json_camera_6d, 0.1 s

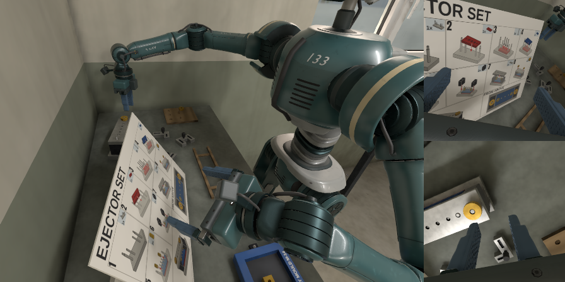R -352 -152 909, -8 81 58, 6 -58 81, 38. L -36 105 417, -75 -5 66, 51 -68 53, 110. Base. Camera 1424, 7 -81 -58
{"right": {"position": [-0.352, -0.152, 0.909], "rotation": [-0.995, -0.100, 0.000, 0.058, -0.578, 0.814], "gripper": 0.038}, "left": {"position": [-0.036, 0.105, 0.417], "rotation": [-0.421, -0.733, -0.534, 0.507, -0.679, 0.532], "gripper": 0.110}, "base": [0.000, 0.000, 0.000]}

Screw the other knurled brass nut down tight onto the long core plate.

{"right": {"position": [-0.347, -0.157, 0.917], "rotation": [-0.991, 0.000, -0.132, -0.107, -0.587, 0.802], "gripper": 0.038}, "left": {"position": [-0.036, 0.105, 0.417], "rotation": [-0.421, -0.733, -0.534, 0.507, -0.679, 0.532], "gripper": 0.110}, "base": [0.000, 0.000, 0.000]}
